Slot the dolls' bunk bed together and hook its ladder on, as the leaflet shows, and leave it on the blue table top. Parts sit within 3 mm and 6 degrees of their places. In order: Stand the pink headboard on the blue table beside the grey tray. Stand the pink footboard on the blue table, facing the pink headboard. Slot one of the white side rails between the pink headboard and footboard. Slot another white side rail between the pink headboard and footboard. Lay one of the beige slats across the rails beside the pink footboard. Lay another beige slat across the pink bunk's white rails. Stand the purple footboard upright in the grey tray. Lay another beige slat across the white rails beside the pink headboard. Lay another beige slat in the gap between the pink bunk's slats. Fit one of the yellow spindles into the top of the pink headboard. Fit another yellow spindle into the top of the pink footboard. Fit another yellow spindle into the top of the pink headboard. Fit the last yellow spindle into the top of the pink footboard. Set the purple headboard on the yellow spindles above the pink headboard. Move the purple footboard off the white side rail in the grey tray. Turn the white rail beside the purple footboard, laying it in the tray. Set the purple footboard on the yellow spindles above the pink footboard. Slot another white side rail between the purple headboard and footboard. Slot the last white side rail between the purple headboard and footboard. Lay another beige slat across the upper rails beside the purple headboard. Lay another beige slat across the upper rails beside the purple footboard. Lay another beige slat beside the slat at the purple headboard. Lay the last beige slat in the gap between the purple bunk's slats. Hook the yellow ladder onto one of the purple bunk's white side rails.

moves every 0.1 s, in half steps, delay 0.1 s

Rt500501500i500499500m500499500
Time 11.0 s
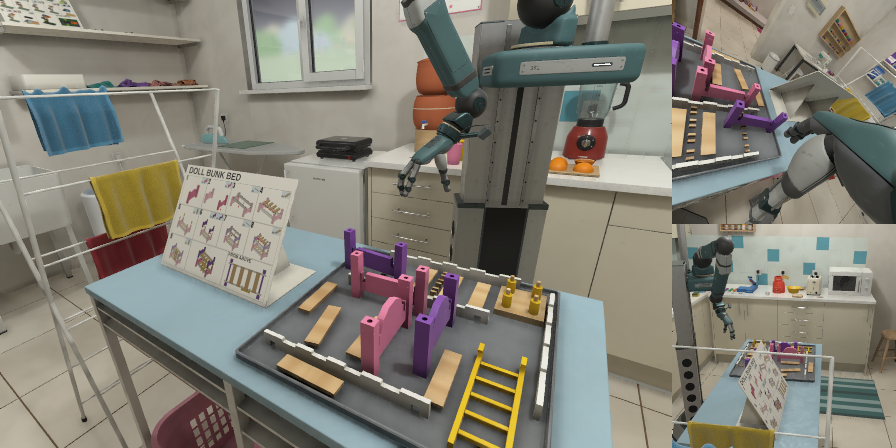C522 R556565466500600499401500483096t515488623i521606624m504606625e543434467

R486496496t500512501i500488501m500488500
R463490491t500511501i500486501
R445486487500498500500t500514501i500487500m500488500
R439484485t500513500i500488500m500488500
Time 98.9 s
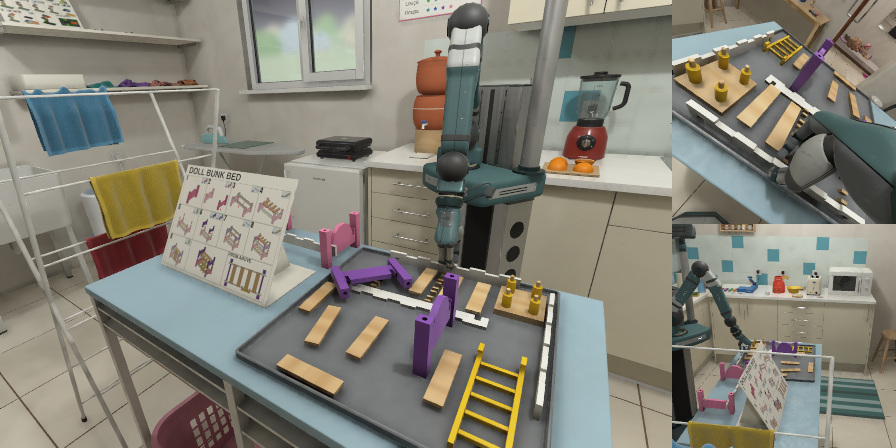C522 R569606440523597512444523420007t515531624i516562625m507544574e584469494

hold
hold
Rt500505500i500497500
hold
Ri500496500
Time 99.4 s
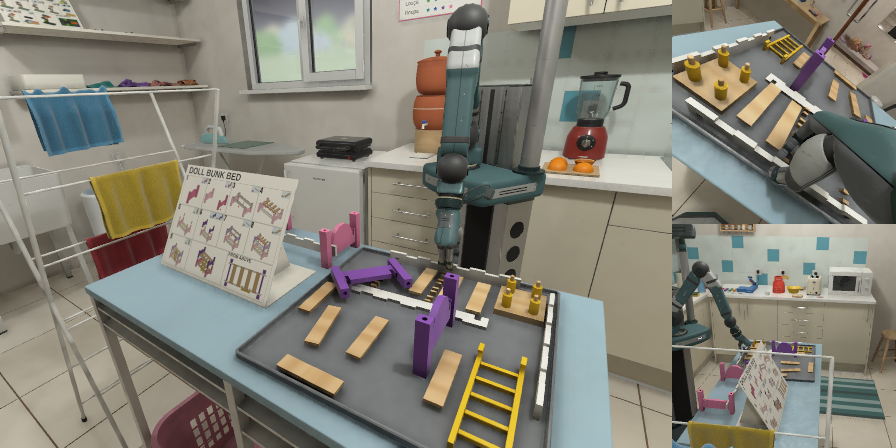C522 R569606440523597512444523420004t515533624i516561625m507544574e584469493

Rt500504500i500496500
Rt500504500
Rt500504500
Rt500502499i500497499
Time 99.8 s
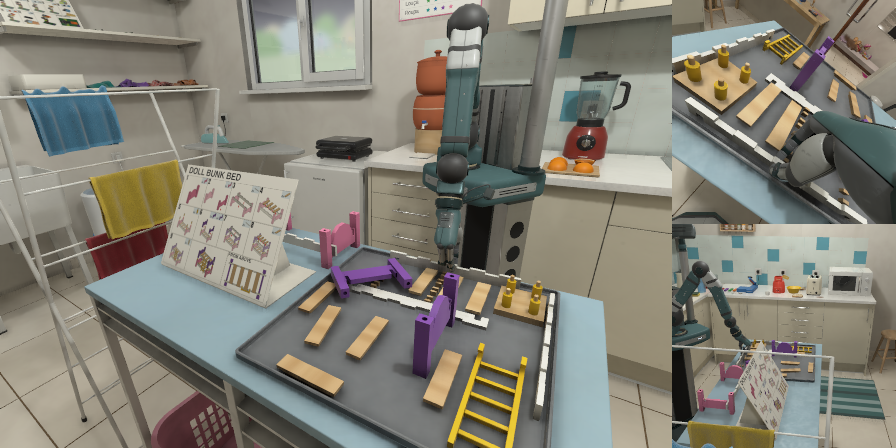C522 R568606440523597512444523420000t515536625i516558626m507544574e584469493

Rt501506498i501493498m500500497
Rt501509496i502490496
Rm500500497
R500500500t501509497i502490497m500500497
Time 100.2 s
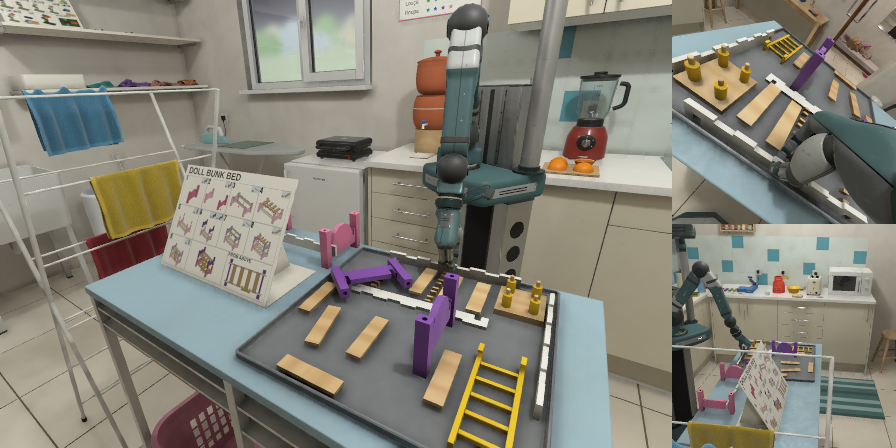C522 R568606440523597512444523420000t515538624i516556625m507544572e584469493

Rm500500497
Rm500500497
Rm500500497
hold
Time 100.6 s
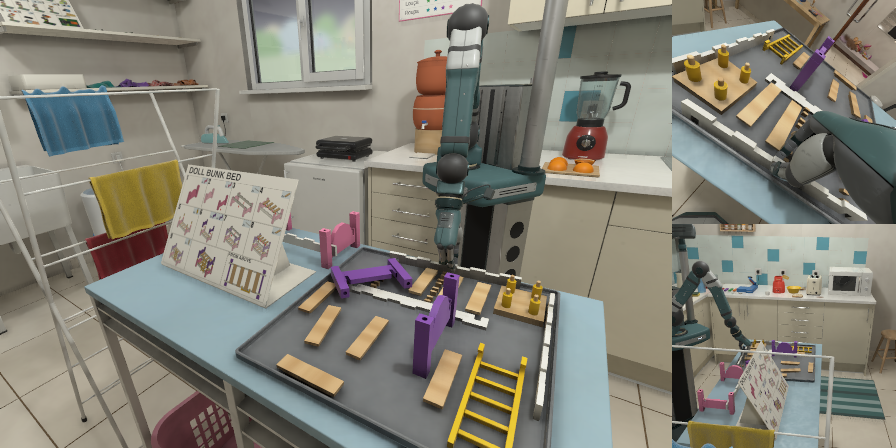C522 R568606440523597512444523420000t515538624i517556625m507544568e584469493

Rt502509497m500500498
hold
hold
hold
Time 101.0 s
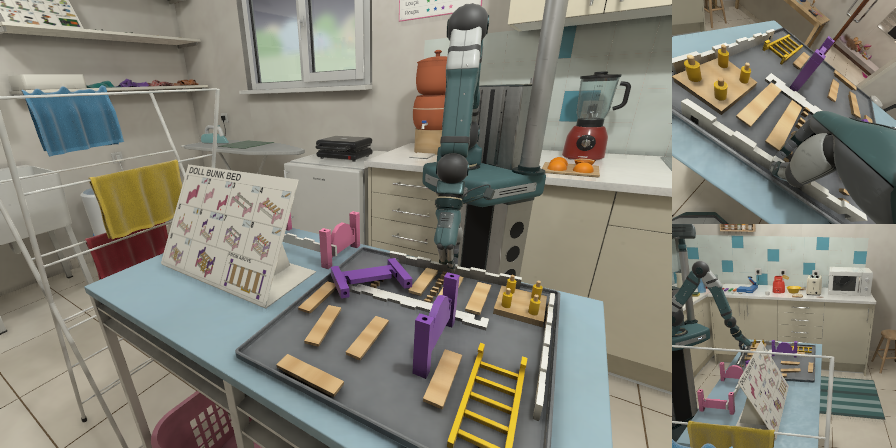C522 R568606440523597512444523420000t516538624i517556625m507544566e584469493

hold
Rt501509497
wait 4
R500478500
R497456503
R486456512498500504500
R471466522498500506500
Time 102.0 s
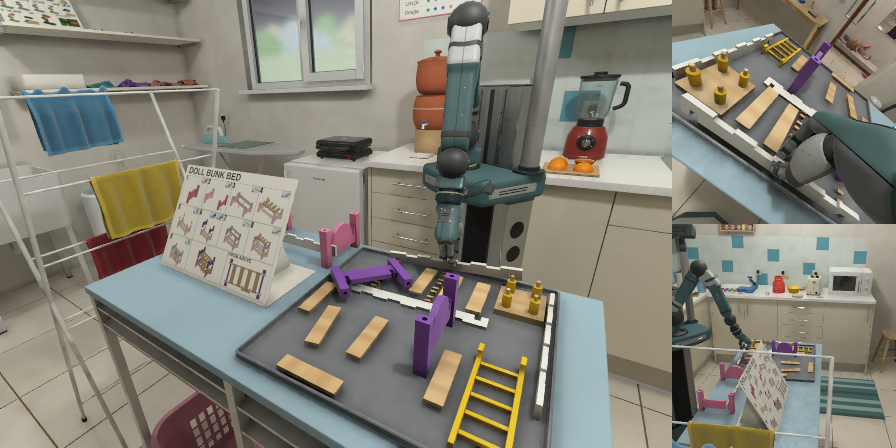C522 R568601440522597512444523420000t516538624i517556625m507544566e585467497

R454468537499500508500
R440464548497500512500
R431462555497500516500
R426460557499500517500
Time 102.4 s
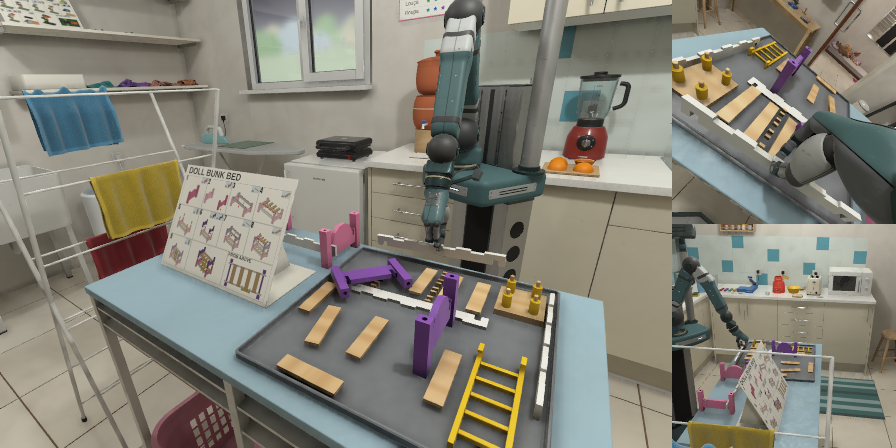C522 R557593448515599509442516420000t516538624i517556625m507544566e586461511

R425460559499502517500
R424460561501502518500
R422460560501502518500
R421460562503502519500
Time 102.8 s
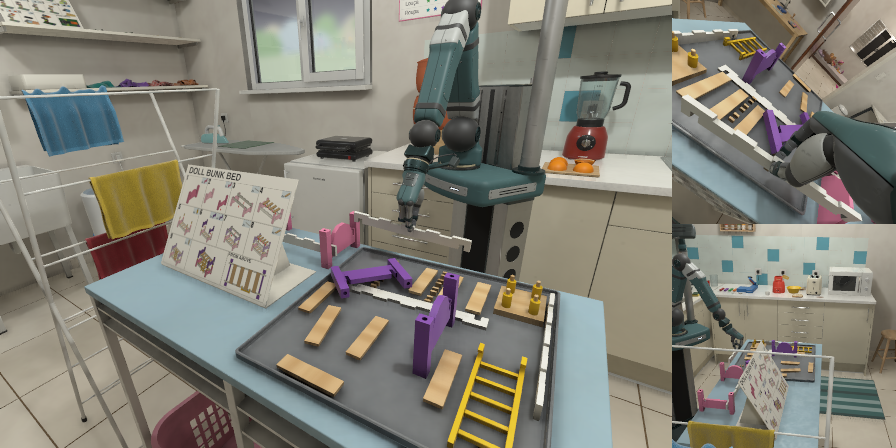C522 R543585459504600508440509420000t516538624i517556625m507544566e588458520

R421462562505502519500
R421462562505504519500
R422460560507502520500
R421460562509502519500
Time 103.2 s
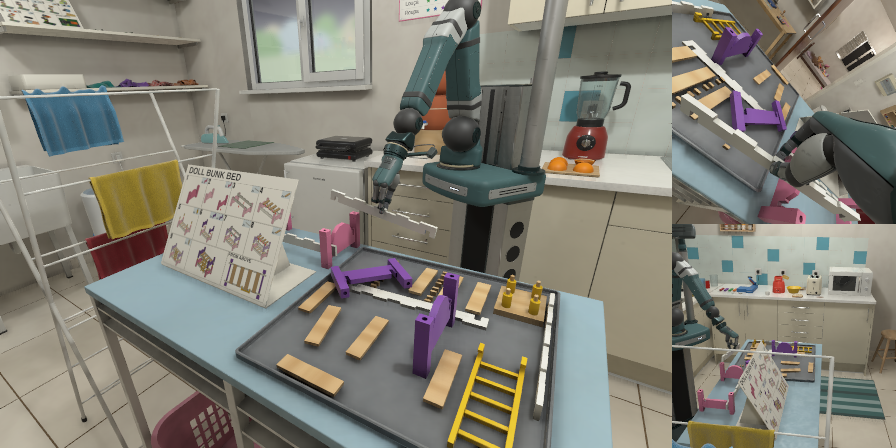C522 R527577471490599510437502422000t516538624i517556625m507544566e591456528

R423460563509502519500
R421460562509502519500
R423462563511502520500
R424462561512500518500
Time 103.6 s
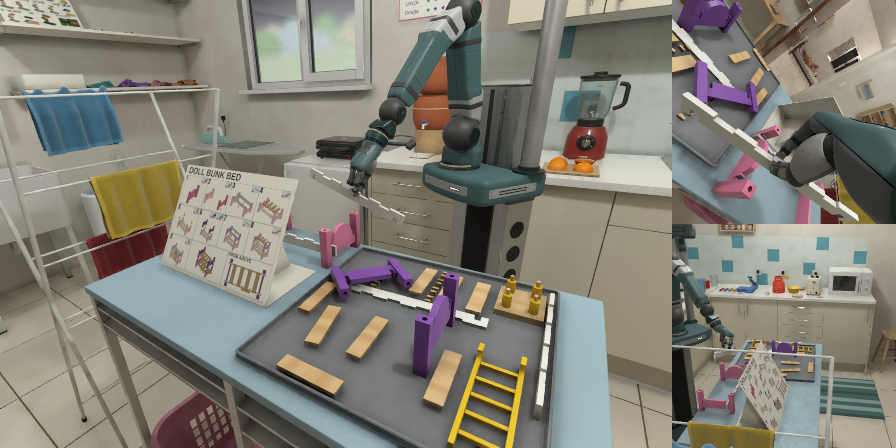C522 R511568484477596517436498423000t516538624i517556625m507544566e593456532

R428464556512500518500
R435466551511500515500
R450474542510500513500
R465482531508500508500
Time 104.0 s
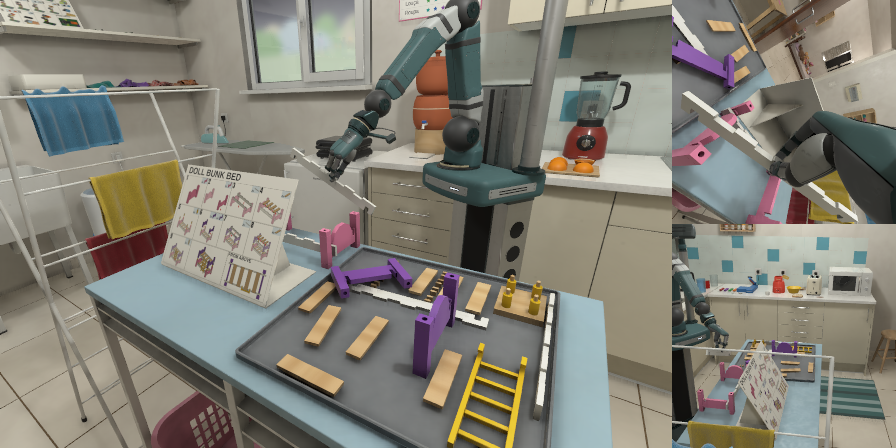C522 R495560495465591524437497423000t516538624i517556625m507544566e592456533

R482492516505500504500
hold
R498500504
hold
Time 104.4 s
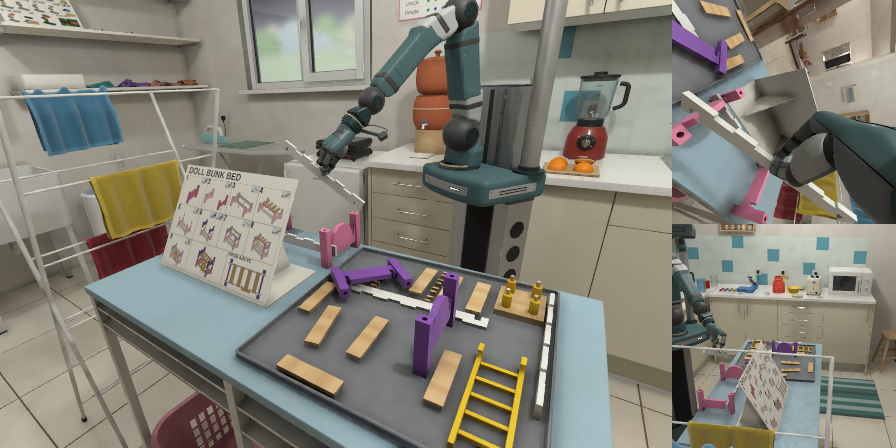C522 R491558499462588527437497422000t516538624i517556625m507544566e592456533

hold
hold
R497520503500500504500
R494540504501498507500
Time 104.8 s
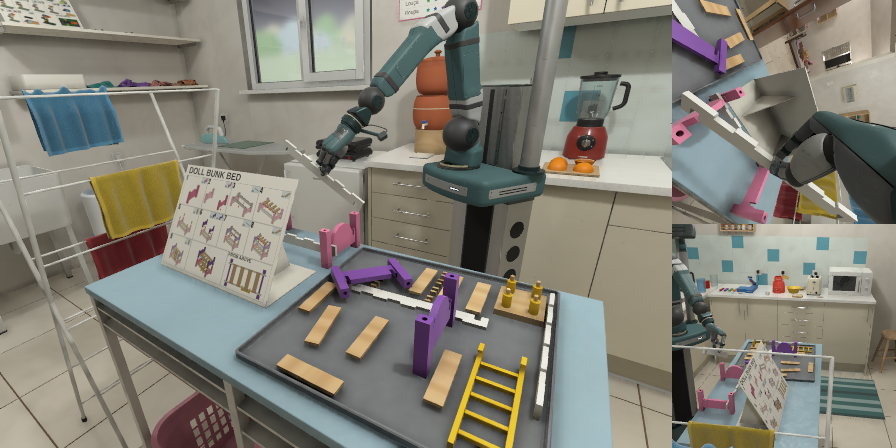C522 R491557499462588528437497422000t516538624i517556625m507544566e592456533

R495552502502498505500
R497556501
R500550500
R500540500
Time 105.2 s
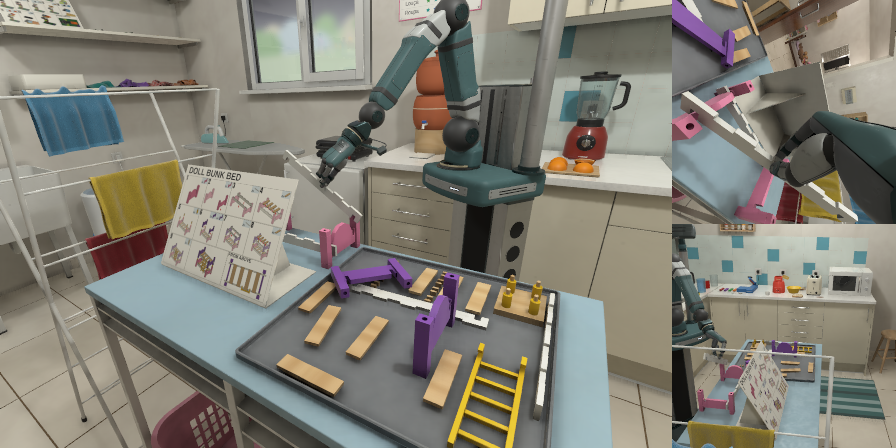C522 R490568500459587528438495422000t516538624i517556625m507544566e583457530

R500534500
R502532501
R500532500
R500530500
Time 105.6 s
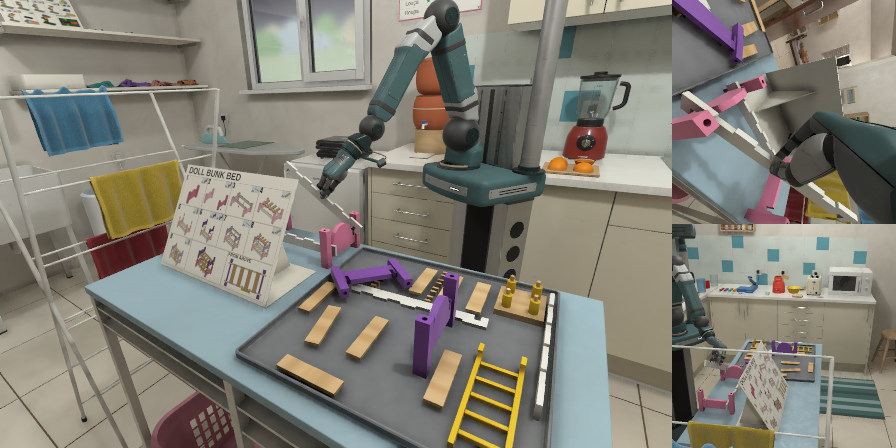C522 R490577500459587528438495422000t516538624i517556625m507544566e575460527

R497528503499500502500
R493526506501500503500
R488524508501500503500
R485522509501500503500
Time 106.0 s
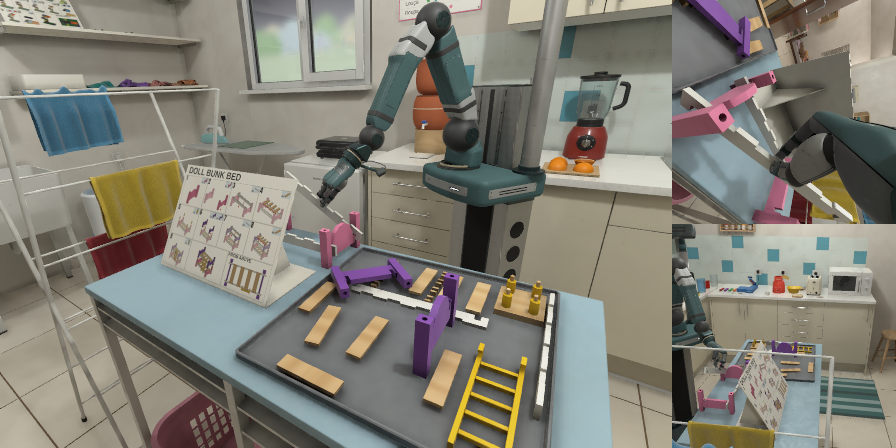C522 R488583501458586528438495422000t516538624i517556625m507544566e568463526

R487524510503500503500
R490526509
R490526509501500503500
R491526507501500503500
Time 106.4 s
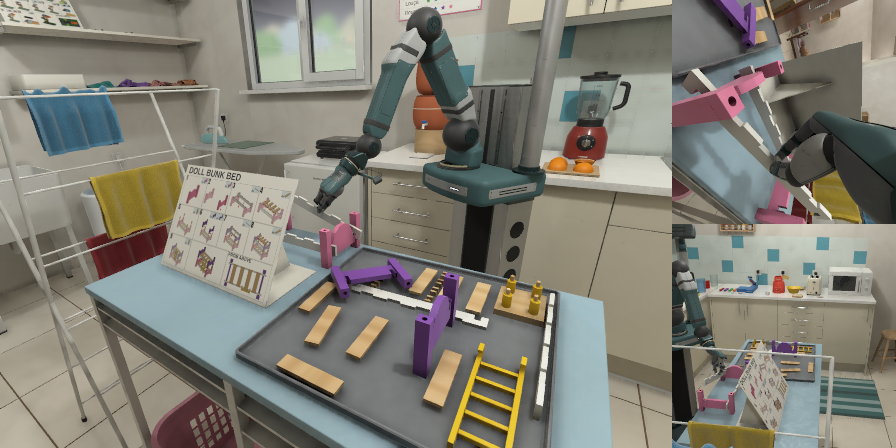C522 R486588503456585529438495422000t516538624i517556625m507544566e564465525

R491522507501500503500
R493518506
R496506505
R499492502
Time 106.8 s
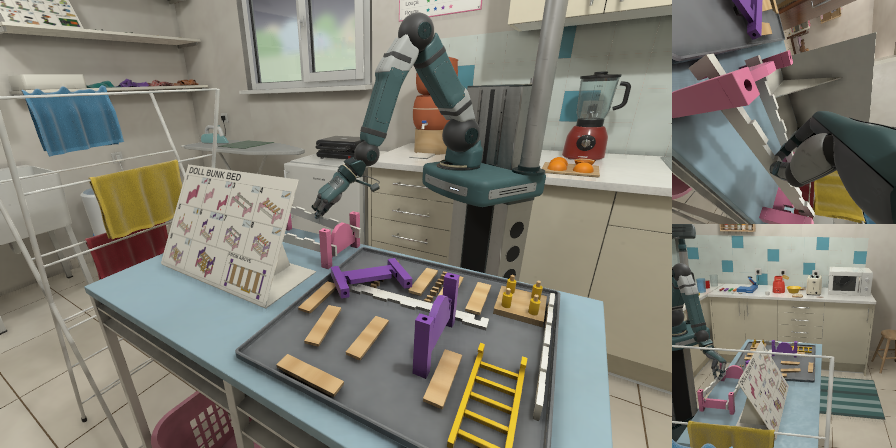C522 R484593504455584530438495422000t516538624i517556625m507544566e558468523

R500490500500500500500
hold
hold
hold
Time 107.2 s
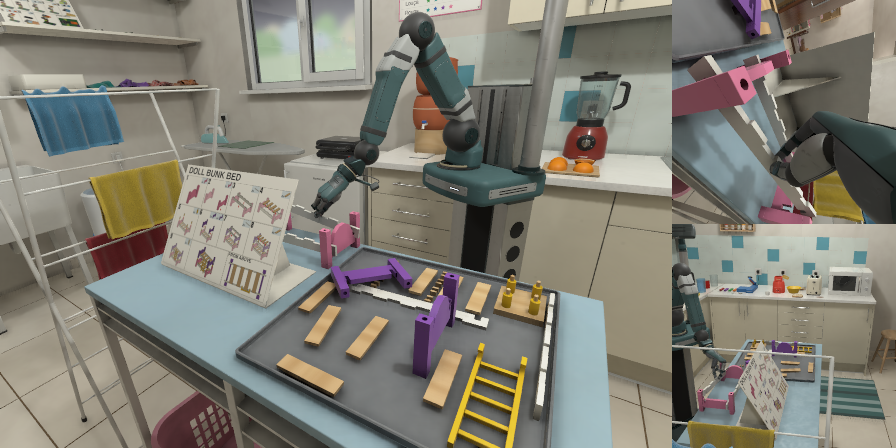C522 R484592504455584530437495422000t516538624i517556625m507544566e559468524

R499498502499500502500
R498498504
R498498506498502504500
R496498505
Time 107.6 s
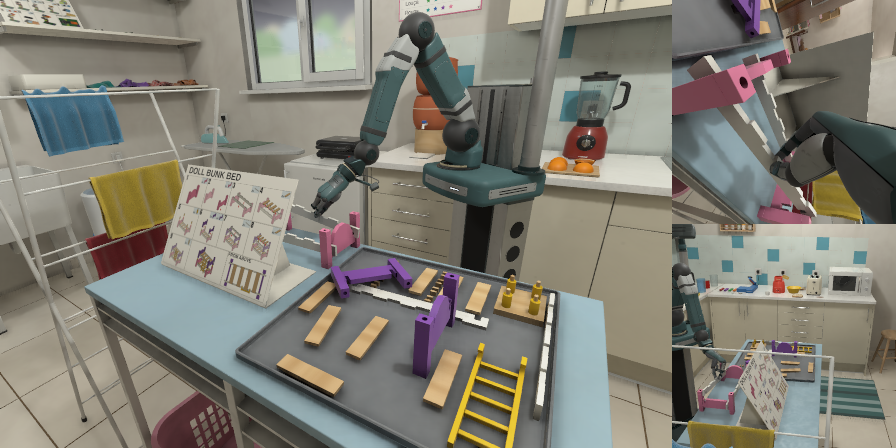C522 R483592504454584530437494422000t516538624i517556625m507544566e559468524

R497502503501500503500
R499508502
R500510500
R500512500
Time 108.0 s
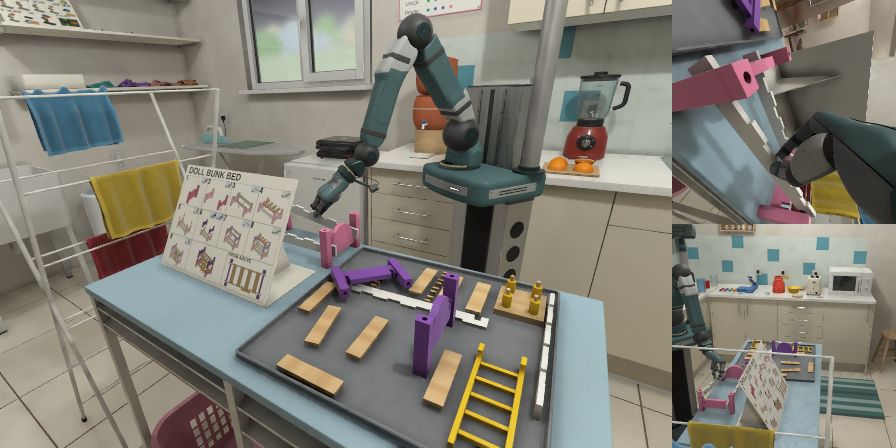C522 R483593505453583530437493422000t515538624i517556625m507544566e558468524

R500512500
R500512500
R500508500
hold
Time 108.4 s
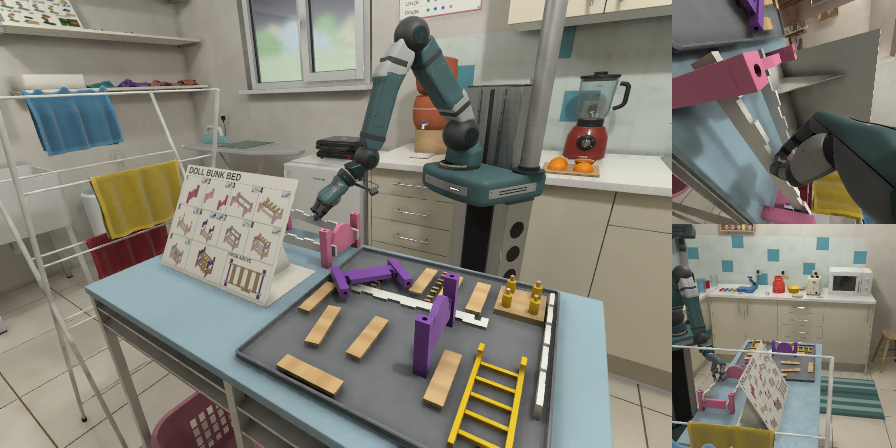C522 R483595505453583530437493422000t515538624i517556625m507544566e555470523

hold
hold
R499506502499500502500
R497514503
R497516503
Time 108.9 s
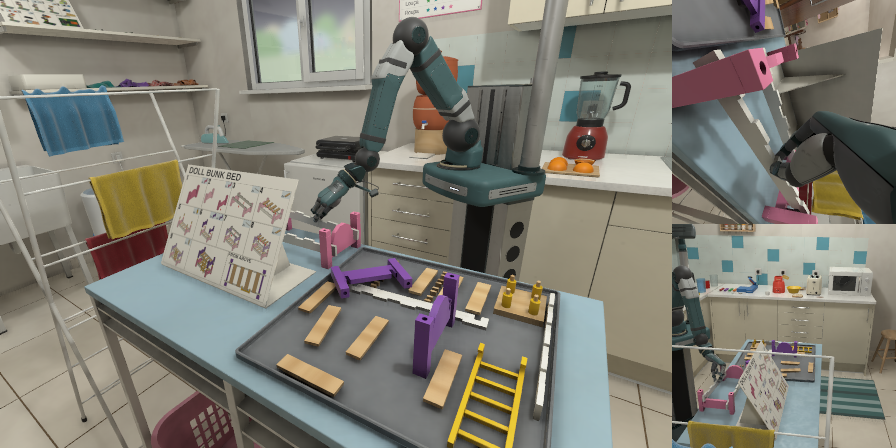C522 R483596505452583530437492423000t515538624i517556625m507544566e555471523

R497512503501500503500
R498508504
R499508502500500500500
R499510502
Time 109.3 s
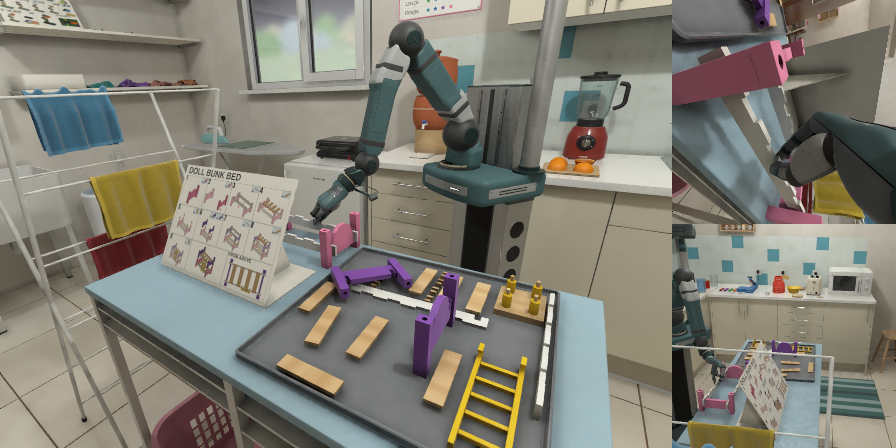C522 R482599506452582531437492423000t515538624i517556625m507544566e552473522

R499512502
hold
R500502500
hold
hold
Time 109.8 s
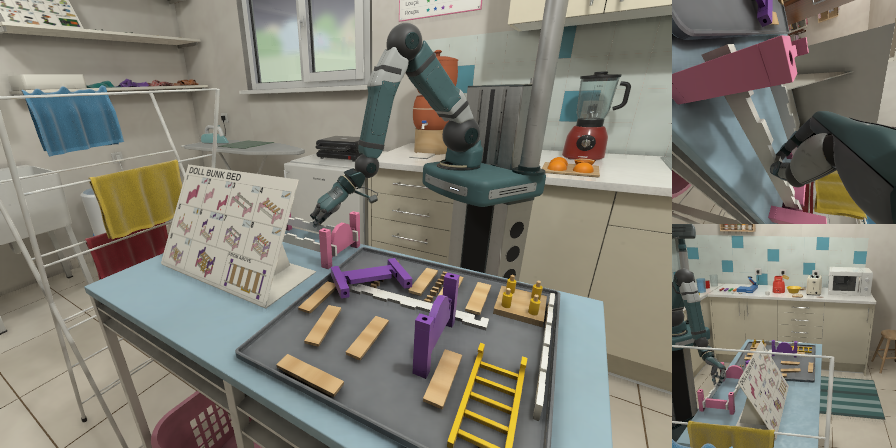C522 R482600506452582531437492423000t515538624i517556625m507544566e550474522

Rt502507498i501493498
Rt500502499i500498499
Rt500499500i500501500
Rt500497500i500503500
Rt500495500i499505500
Rt501490500i499510499m500499503
Rt501493501i499507500m500498504
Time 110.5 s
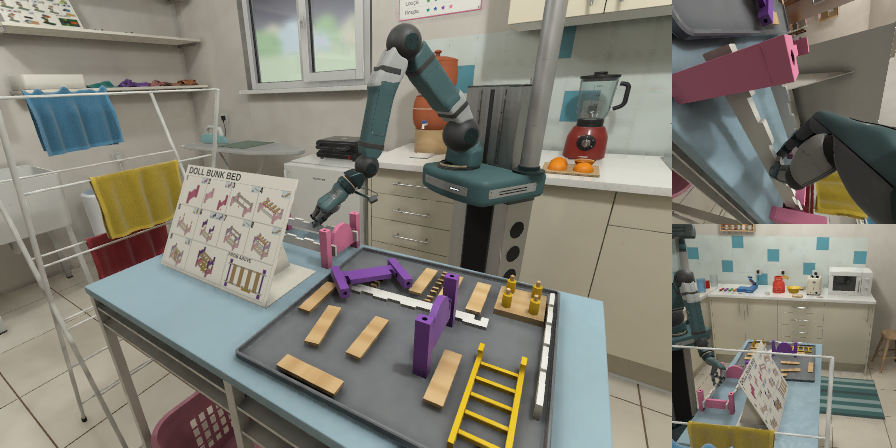C522 R482601506452582531437492423005t515532624i516562625m507544567e550474522

Rt500495501m500498504
Rm500499503
hold
Rm500500502
Rm500501502
hold
R500498500
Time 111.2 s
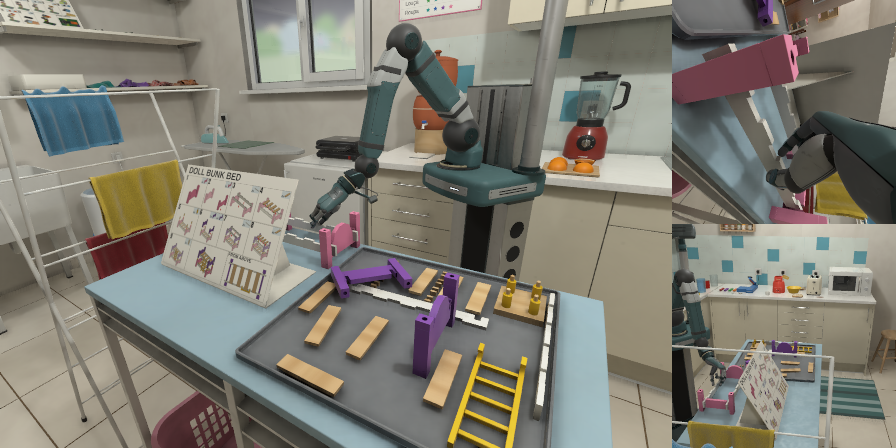C522 R482601506452582531437492423012t515527625i516566626m507542572e550474522

R500482500m499501501
R500466500
R502466501m500501501
R501474503
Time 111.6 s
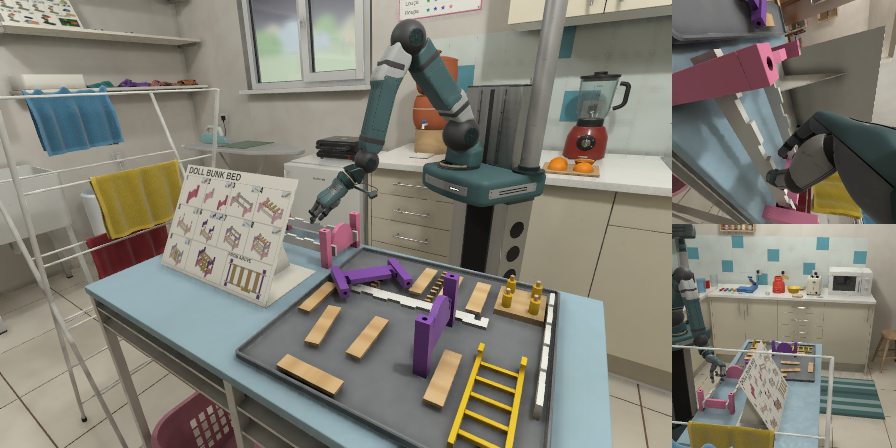C522 R482595506452582531437492423013t515527625i516566626m506543574e555470523

R499484502
hold
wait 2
Rt500498500i499504500m499500501
Rt500484502i499520500m499502509
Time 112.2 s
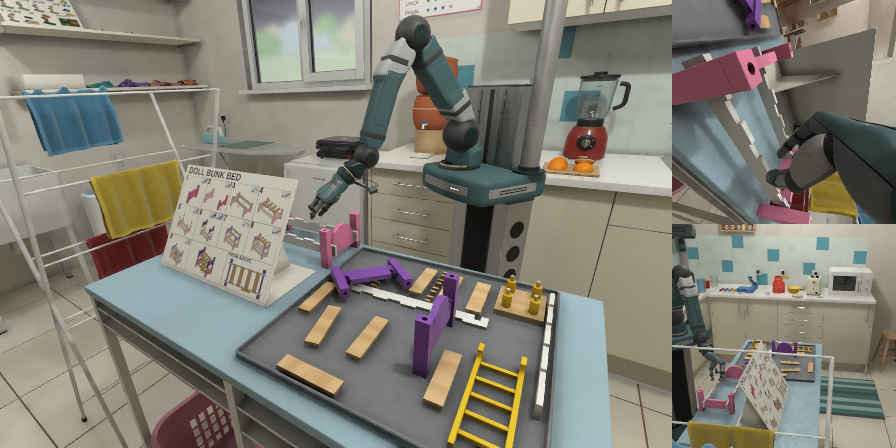C522 R482593506452582531437492423013t515527625i516566626m507543574e556469524

Rt500461498i500541494m498526534
Rt500447487i501552485m498565539
Rt500456483i505539485m498579522
Rt499472483i504521489m500558502
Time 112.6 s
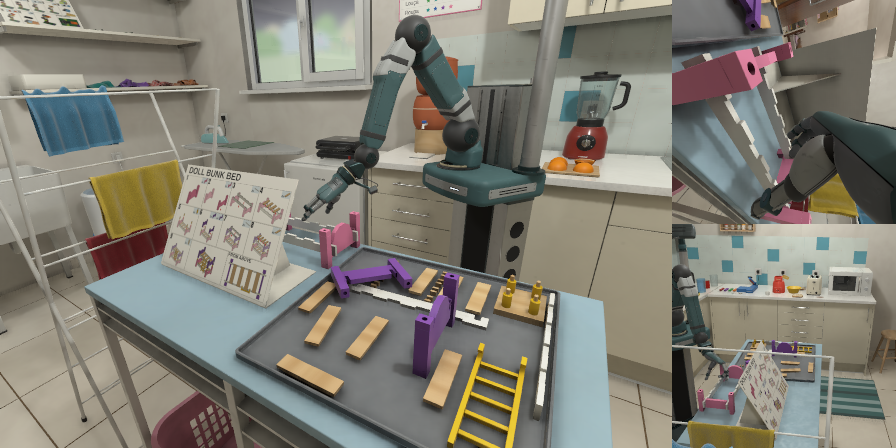C522 R482593506452582531437492423096t515482620i516614617m504584616e556469524

Rt500488490i504510493m501527493
Rt500495495m501511495
hold
R499490497t501507507i501489509m500491508
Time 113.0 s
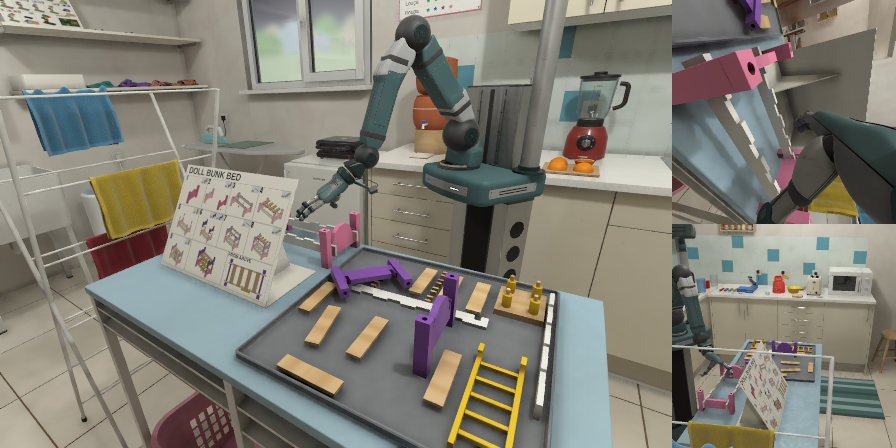C522 R482593506452582531437492423096t515464607i520629608m504628610e556469524

R501472492t500512509
R510462476497496497500i500492506m500495504
R519462450494494493500t500507504i500496502m500498500
R527470427493490491500t500497498i500499501m500498501
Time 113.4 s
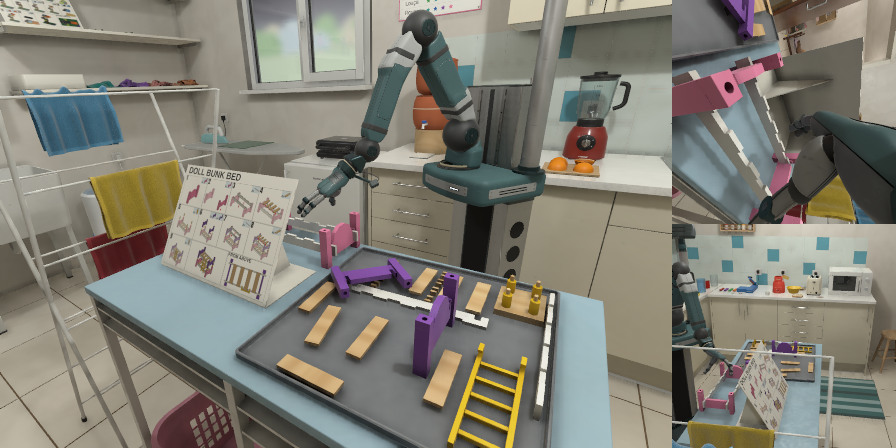C522 R483587502453583529438492422096t515474615i521619616m504621616e561466524

R531476413493488491500t500497498i500499501
R534480406493486491500t500498499
R532482400494486489500t500501501
R527488396492488488500t500502501
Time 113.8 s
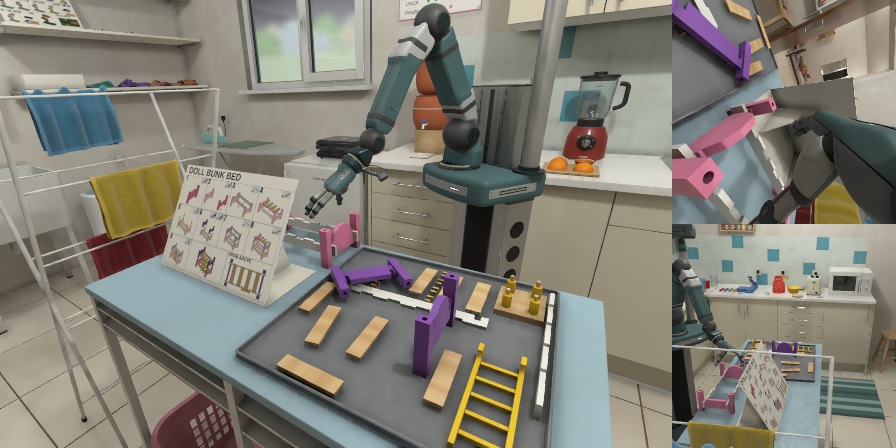C522 R490582483456588520446492416096t515473614i521617617m504618618e569463521

R521494396492488488500t500503502i500498501
R515498393494488489500t500513505i500490504m500494502
R511500392496490490500t500500501i500501500m500500501
R508504390496492490500t500498499i500503499
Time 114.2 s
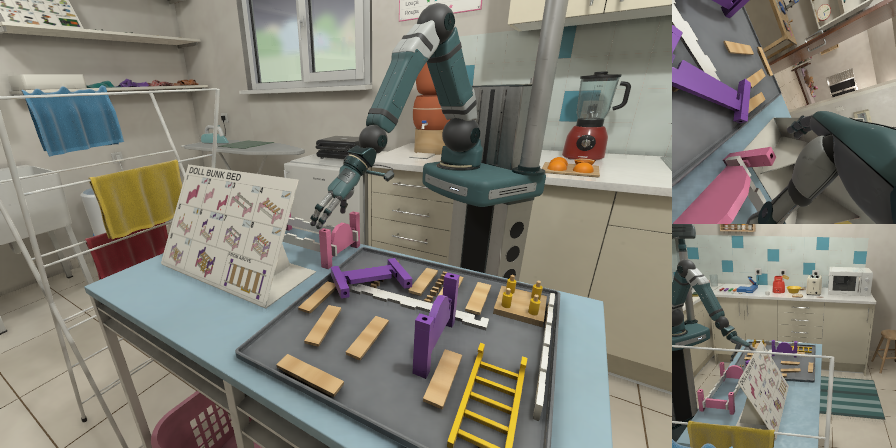C522 R493581461463592513452493412096t515481618i521612619m504615619e569465515

R504508393496492490500t500495498
R500512393496494490500
R495516394496496490500
R493518395498496490500
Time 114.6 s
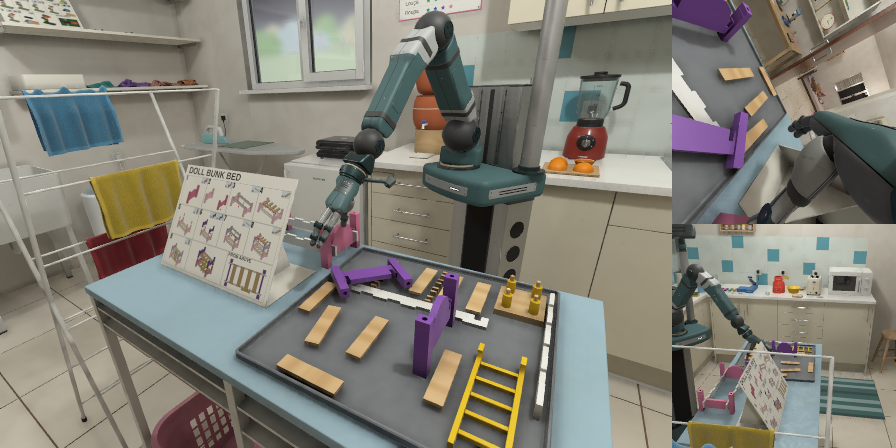C522 R493583438470595509456495410096t515477617i521617618m504618619e565470504

R489520398497496492500
R487520399497498492500
R485522398497498492500
R484526400499498493500
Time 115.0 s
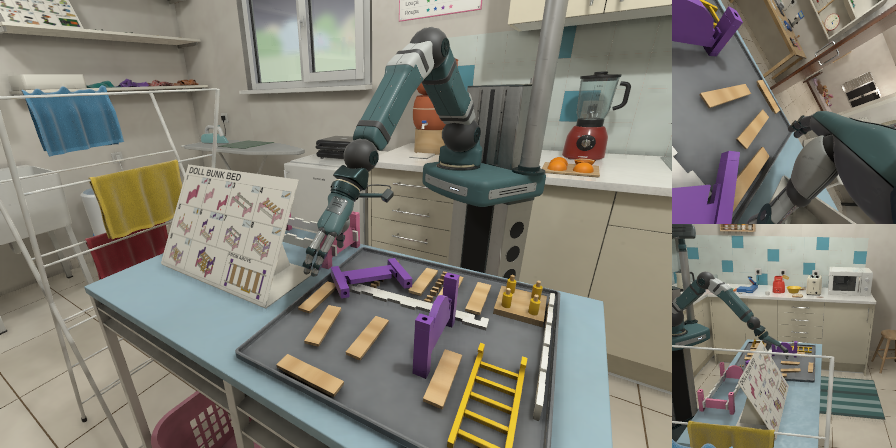C522 R491587415477597508458497409096t515476617i521617618m504618619e560481492

R483534402499500493500
R487544418498500495500
R491556444497500497500
R495556470
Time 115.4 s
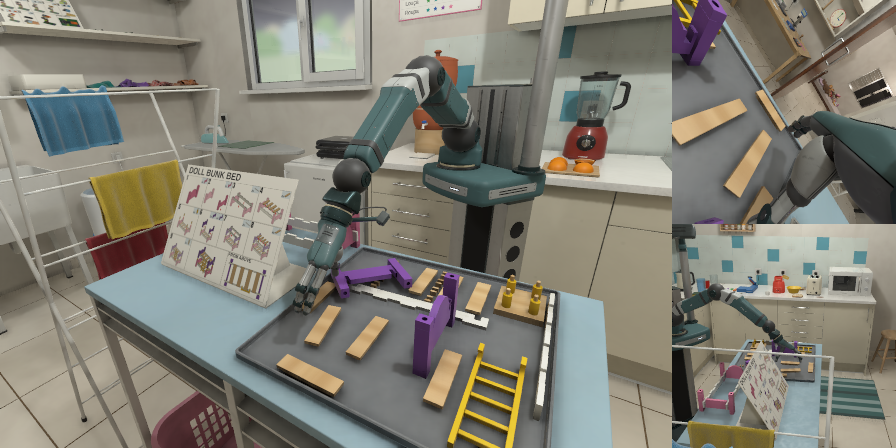C522 R487598395483598508458500409096t515476617i521617618m504618619e554501478

R498548488
R498532499
R499514502
hold
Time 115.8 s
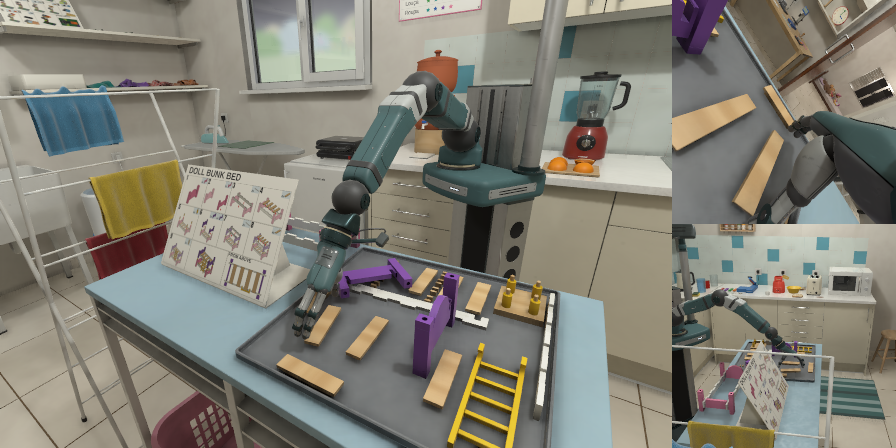C522 R487605394482598507458499409096t515476617i521617618m504618619e552506476

hold
R502518501
R502534501
R500532500
R498520499
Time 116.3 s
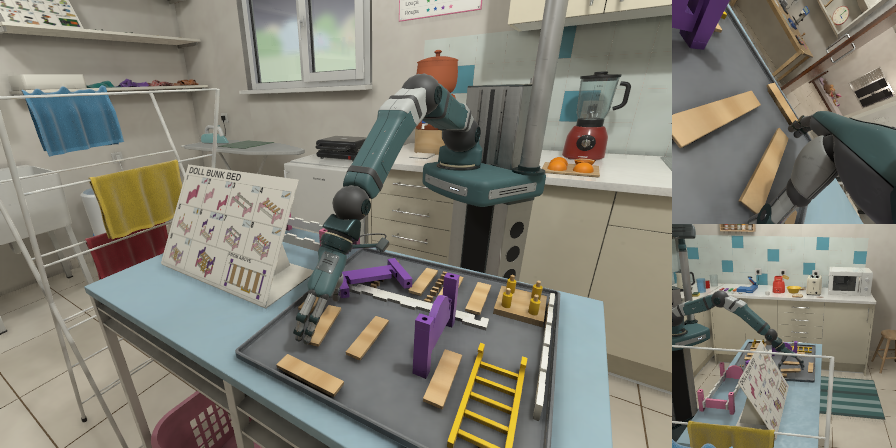C522 R487609394482598507458499409096t515476617i521617618m504618619e552508475

R500510500
R500504500
hold
hold
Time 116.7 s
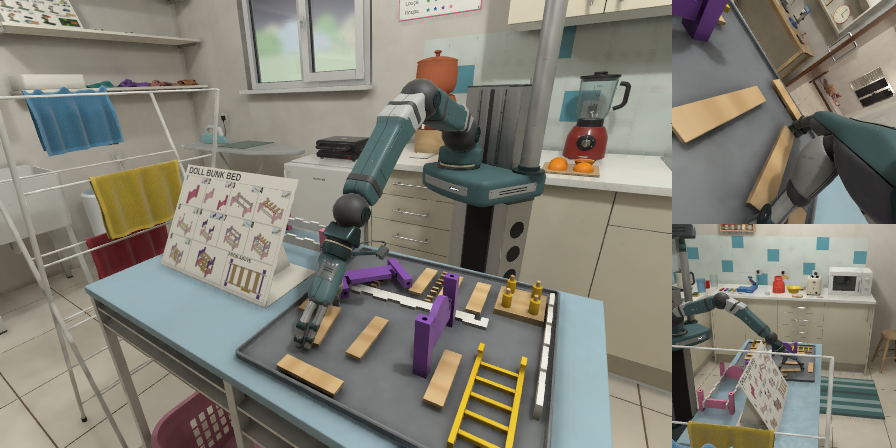C522 R487612394482598507458499409096t515476617i521617618m504618619e551510475

Rt500502502i500494504m500494504
Rt500505503
hold
Rt500502500i500497501m500499500
Rt500503501i500494502m500499500
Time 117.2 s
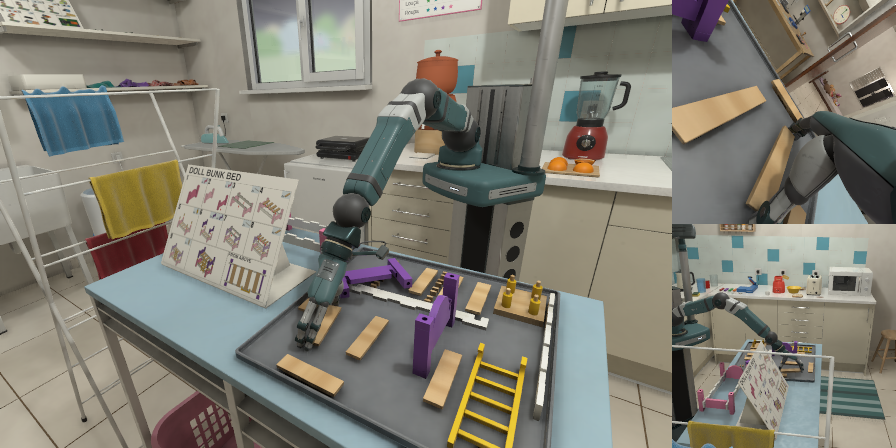C522 R487611394482598507458499409096t515478618i521614620m504612623e551510475

Rt500506502i500492503m500498500
Rt501509503i500492503m500497500
hold
Rt500509503i500490504m500496501
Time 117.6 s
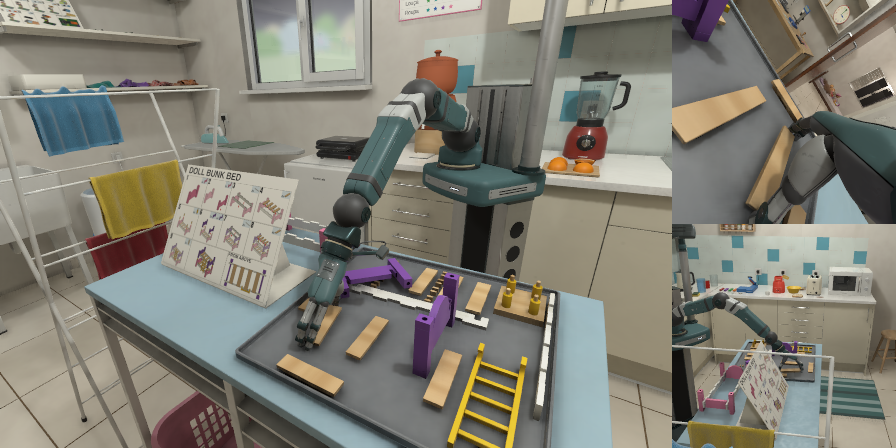C522 R487611394482598507458499409096t515480619i521612621m504610622e551510475

hold
hold
Ri499489504m500506499
Rt500506502
Rm501506498
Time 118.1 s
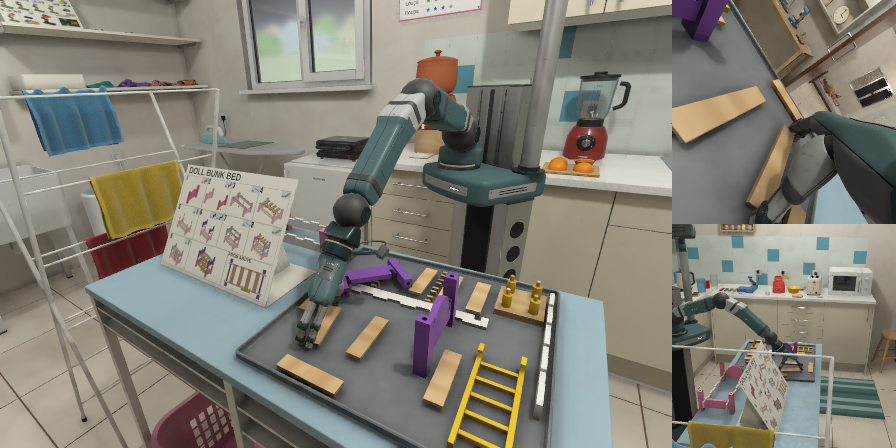C522 R487611394482598507458498409096t515482619i522614620m504610623e551510475

Ri499491503m501506498
Rm500506498
Rm500506498
Rm499506498
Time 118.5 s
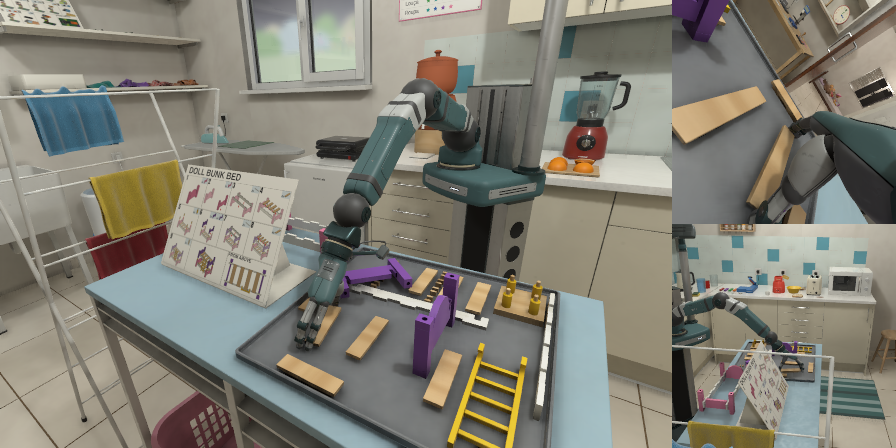C522 R487611394482598507458499409096t515481619i521613620m505618620e551510475

R499500502
hold
hold
hold
R499474502
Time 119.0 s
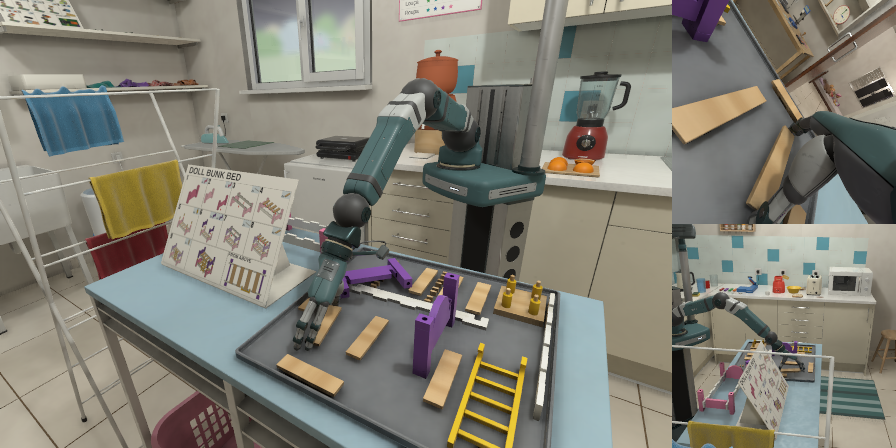C522 R487611394482598507458499409096t515480619i521613621m504624619e551510475

R499446502
R502424505
R505414513
R513420536501498503500
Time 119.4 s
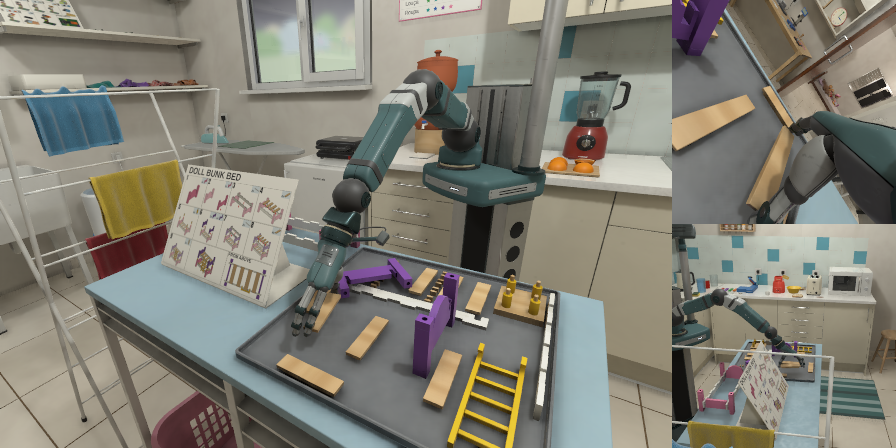C522 R487601394482598507458498409096t515480619i521613621m504624619e553503477

R522434561500498504500
R531452581499498506500
R535470591501498507500
R534480599501498507500
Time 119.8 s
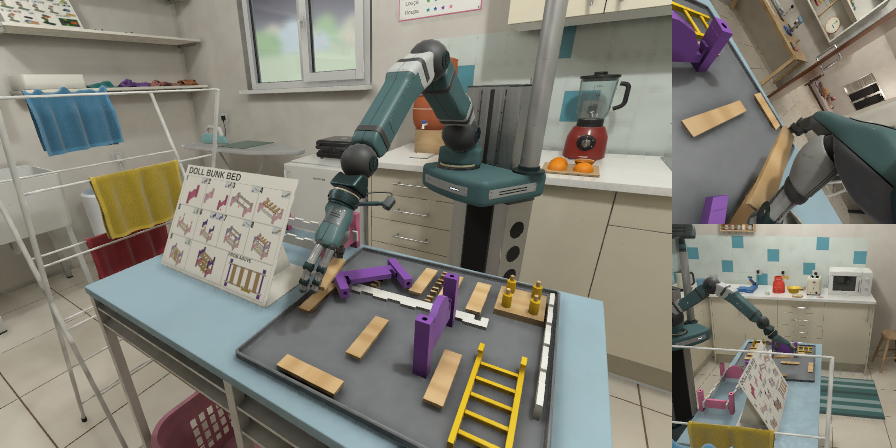C522 R492587406478597506459496409096t515480619i521613621m504624619e559486487

R529486601502500510500
R521488604502500510500
R509490606502502510500
R497492605503504512500
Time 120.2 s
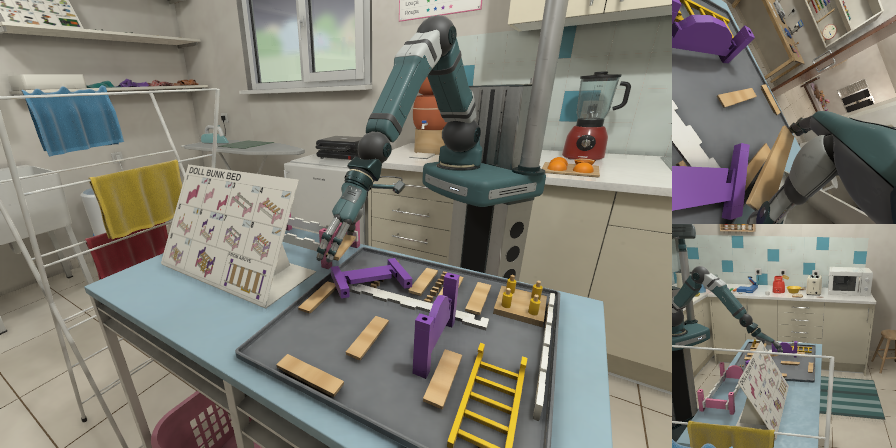C522 R499582430470595506460493409096t515480619i521613621m504624619e567471502

R485494607503506512500
R474494606503508512500
R465494602505508513500
R456494599507510514500
